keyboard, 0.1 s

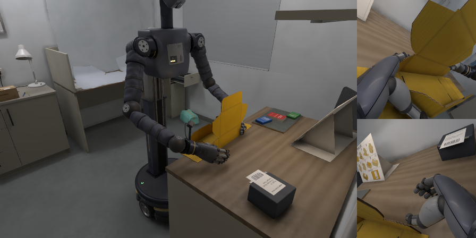R 193 567 854, 64 41 65, 71 0 -70, 51, tips 15 15 124, 21 81 125, 4 83 125, -12 82 122, -28 83 109. L 292 586 1116, -74 23 -63, -64 6 77, 96, tips 15 28 114, 21 -122 114, 4 -120 117, -12 -119 114, -25 -114 95. Base. Camera 1442, 0 43 90, 100 1 0

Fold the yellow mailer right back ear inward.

R> a6 f1 w15 x6 thumb 0 9 -1 index 0 -5 0 middle 0 2 0 L> x1
